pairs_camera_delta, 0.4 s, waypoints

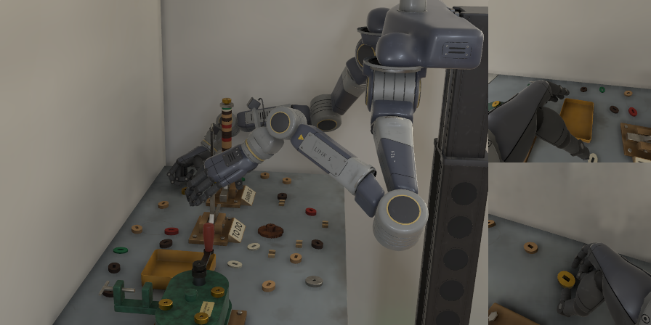R -174 78 2027, -5 98 -17, -100 -4 9, 25, tips 16 19 107, 17 74 107, 6 44 74, -10 40 66, -21 39 59. L -65 59 1479, -20 66 73, 92 -12 37, 96, tips 15 12 123, 21 -106 124, 4 -106 125, -13 -107 122, -28 -104 102. Base. Camera 782, 1 -94 -34

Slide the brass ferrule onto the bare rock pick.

R: position x=+0 y=+15 z=-1 rotation rx=+0.0 ry=+0.3 rz=+0.1 grip=+1 thumb thumb_x=+0 thumb_y=-1 thumb_z=-1 index index_x=+0 index_y=+0 index_z=+0 middle middle_x=+0 middle_y=+0 middle_z=+0 ring ring_x=+0 ring_y=+0 ring_z=+0 little little_x=+0 little_y=-1 little_z=+0 | L: position x=+0 y=+0 z=+0 middle middle_x=+0 middle_y=+0 middle_z=+0 | base forward=+0 left=+0 turn_left=+0.0
